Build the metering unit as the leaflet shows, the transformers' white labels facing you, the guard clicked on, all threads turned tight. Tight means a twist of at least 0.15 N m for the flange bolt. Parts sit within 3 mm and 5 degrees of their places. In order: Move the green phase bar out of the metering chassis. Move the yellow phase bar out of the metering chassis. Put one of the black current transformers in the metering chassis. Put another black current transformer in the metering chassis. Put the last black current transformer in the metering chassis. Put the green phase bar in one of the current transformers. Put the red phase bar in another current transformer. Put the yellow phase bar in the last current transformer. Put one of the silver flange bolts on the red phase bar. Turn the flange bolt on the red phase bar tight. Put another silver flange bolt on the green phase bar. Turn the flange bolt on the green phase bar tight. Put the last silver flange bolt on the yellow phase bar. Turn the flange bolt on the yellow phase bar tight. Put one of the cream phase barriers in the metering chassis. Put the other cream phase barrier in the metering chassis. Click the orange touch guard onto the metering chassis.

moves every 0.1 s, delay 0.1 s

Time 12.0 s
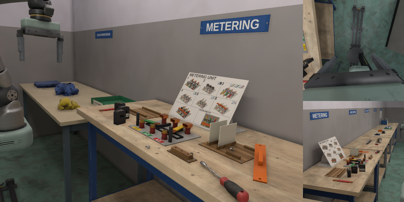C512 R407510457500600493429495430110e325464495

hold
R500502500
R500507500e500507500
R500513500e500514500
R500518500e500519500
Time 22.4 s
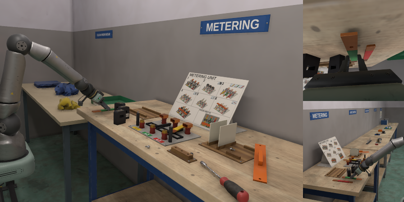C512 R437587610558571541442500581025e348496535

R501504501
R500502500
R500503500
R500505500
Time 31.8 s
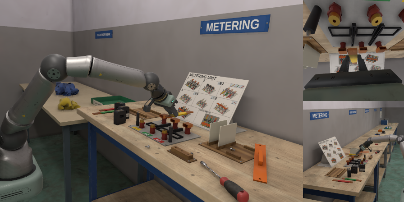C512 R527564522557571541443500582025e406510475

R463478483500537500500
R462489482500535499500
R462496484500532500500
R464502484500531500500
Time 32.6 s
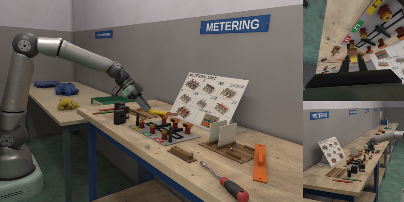C512 R498562509566571476536499593025e376497495

R485545491499536500500
R491546495499529500500
R496540497499521500500
R498530499499512500500
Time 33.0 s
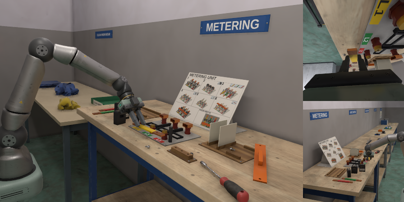C512 R492583505544571445578500563025e392502504

R499518500499506500500
R499507500
hold
hold
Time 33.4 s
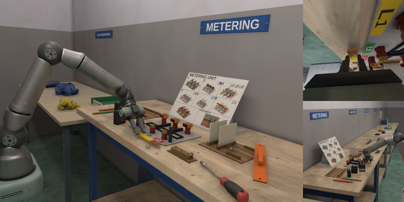C512 R492587505541571443581500558025e395504505

hold
R500503500498501499500
R500507500498501498500
R500507500
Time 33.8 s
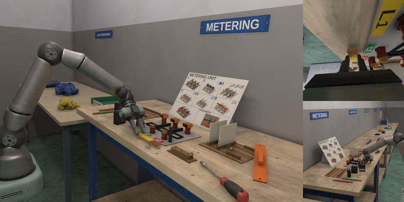C512 R492589505541569441582500558025e396504506

R499505499499500499500
R500504500
hold
R500500500
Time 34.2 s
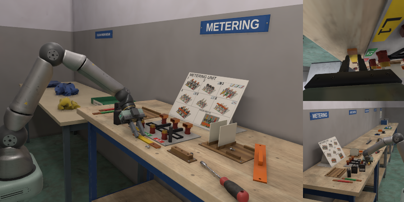C512 R492591505542569441582500558025e396504507

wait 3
R500500500500500500510
R500500500500500500508
hold
hold
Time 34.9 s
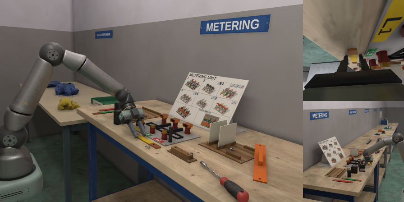C512 R492591505542569441582500558033e397505507

hold
hold
R498492503
R495482507
R491470514500499500500
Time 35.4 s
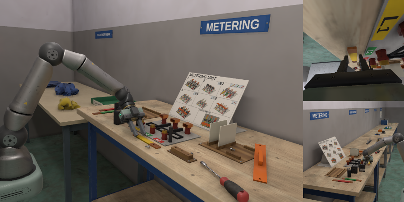C512 R491587506542569441582500558033e395504506

R488462519501497501500
R486457524501496501500
R484457528502495501540
R479465535502494502540
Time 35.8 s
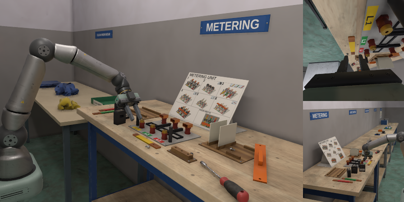C512 R485569517545571445578500563050e385500505

R475474539502493502530
R473485546502493502500
R471495547501494502500
R472502548501494501500
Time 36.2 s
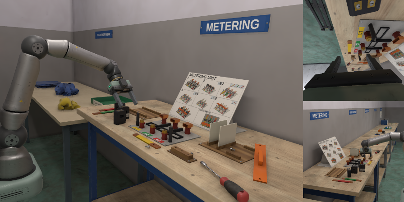C512 R473562536548573451571500570080e379498506

R472506547502494501500
R475509541501495502500
R479510534501497501500
R485509524501498501500
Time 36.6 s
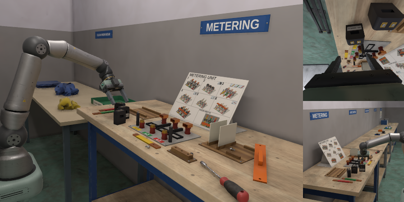C512 R462565555550575456566500575080e379499510

R491506515
R496503507
hold
hold
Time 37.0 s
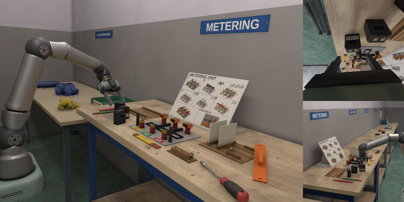C512 R459567559550575457565500576080e380500512

hold
R502507498
R504514497
R506519495
R507521494
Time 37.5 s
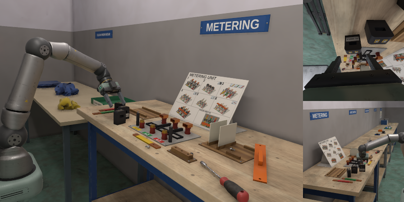C512 R460570558550575457565500576080e380500513

R507521495
R505518497
R503513497
R503509498500499500500
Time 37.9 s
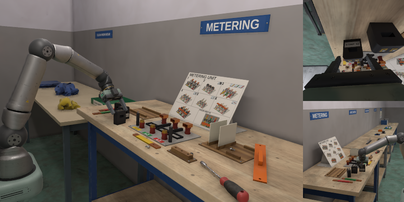C512 R463579556550575457565500576080e383501514

R503508498
R502507498
R501504499
hold
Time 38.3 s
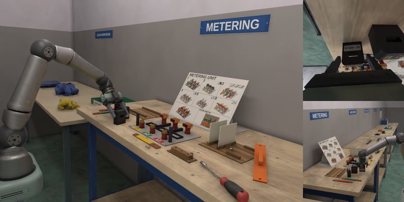C512 R464583555550575458564500577080e384502514

hold
R500500500500500500460
R500500500500500500460
R500500500500500500460
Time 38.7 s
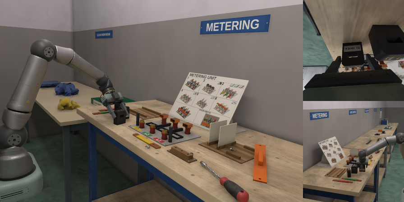C512 R464583555550575458564500577063e384502514

R500500500500500500490
R500500500500500500490
R500500500500500500490
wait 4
R500491500
R501481500
R505470499500496500500
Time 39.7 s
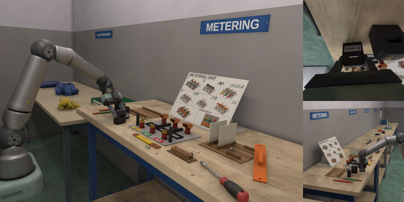C512 R464582555550575458564500577060e384501514

R512463498500491500500
R520456497500483500500
R529455497500475499500
R539463495500467499500
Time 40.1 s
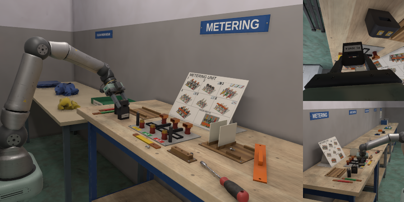C512 R471563554557576468548500588060e377498506

R546475495500463500500
R547490494500463500500
R544503495500465500500
R539517496500467499500
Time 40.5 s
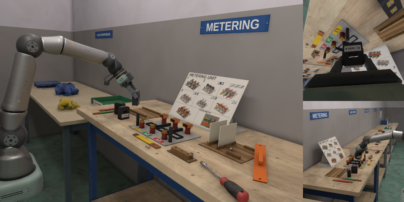C512 R490555552565576502496500600060e379497500

R532531497500468499500e530507485
R526537497500472499500
R521537497501478500500
R513532499501484500500
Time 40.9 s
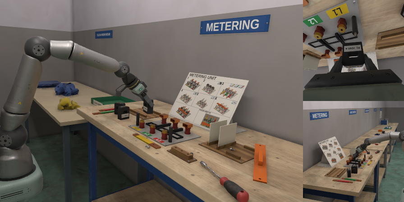C512 R504568550558575530453501588060e393501493

R509524499500490500500
R505514499500495500500
R502506500
hold
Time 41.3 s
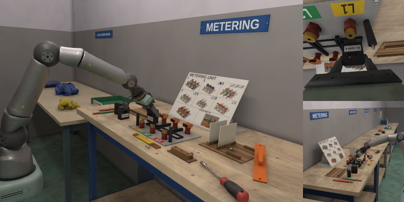C512 R508577550554575538442501581060e399504490

hold
hold
R499502500
R499505500
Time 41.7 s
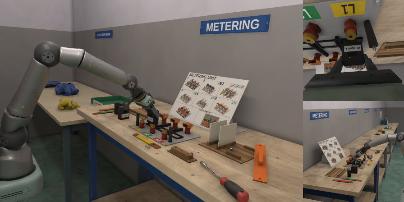C512 R508578550554575538442500581060e399504490

R499506500
R500506500
R500505500
R500504500
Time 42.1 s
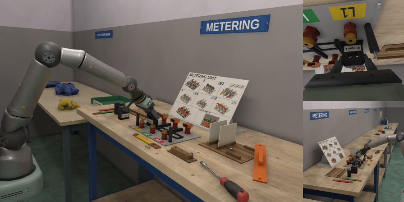C512 R508581550554575538442500581060e400505490

hold
hold
hold
R500500500500500500510
hold
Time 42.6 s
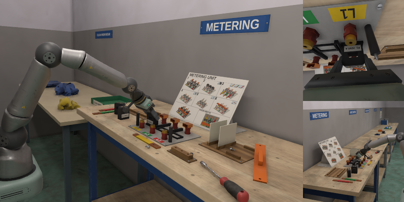C512 R507581550554575538442500581060e400505490

hold
hold
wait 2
R497491498
R494482496
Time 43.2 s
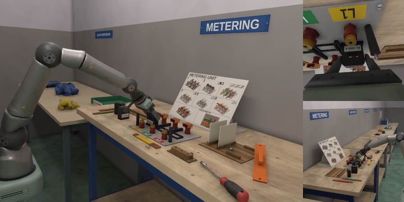C512 R507580550554575538442500581070e399504490

R489474496
R485473499
R474478509500498500500
R463487521501497499500
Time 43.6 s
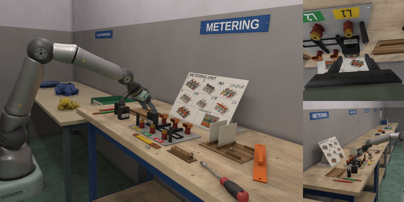C512 R499569550553575539441500581070e390500490

R456494529501496498500
R453497533502495498480
R452498534502495499500
R453498534502495499500
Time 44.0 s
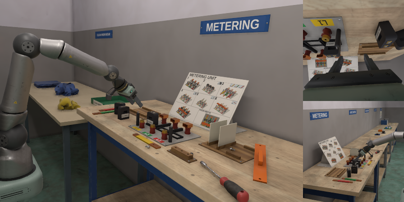C512 R479567564553573544436500577050e375496494

R458498530501495499500
R465499524501496499500
R474499519
R483499512
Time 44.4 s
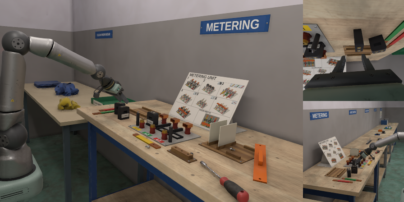C512 R463567575552571548432500573050e365495496

R493500506
R498500502
R500500500500499500500
R500500500
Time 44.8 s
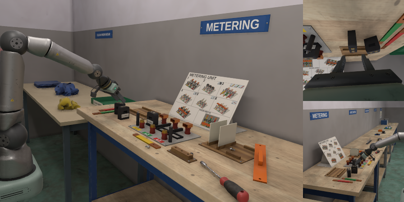C512 R461566577551571548431500573050e364495496

hold
R501501500
R502506502
R504513504
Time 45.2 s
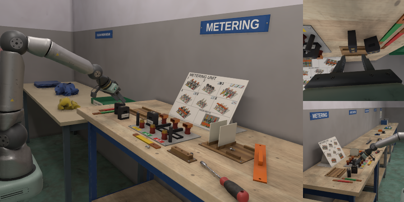C512 R462567577551571549431500573050e364495496

R506519505500501500500
R507522506
R507521507
R506518505500500499500
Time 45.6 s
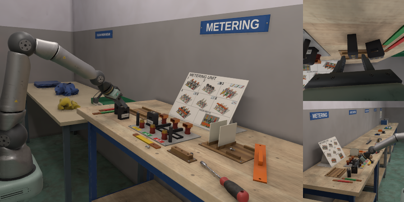C512 R465577580551571548432500573050e374496497

R504513503
R502510503
R502508502
R502507502
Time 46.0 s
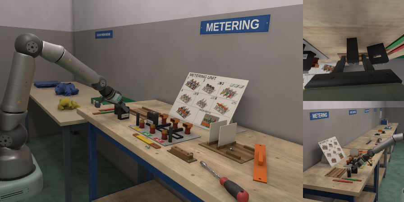C512 R466581581552570548432500573050e378497498

R501504501
R501502500
R500500500
R500500500500500500460
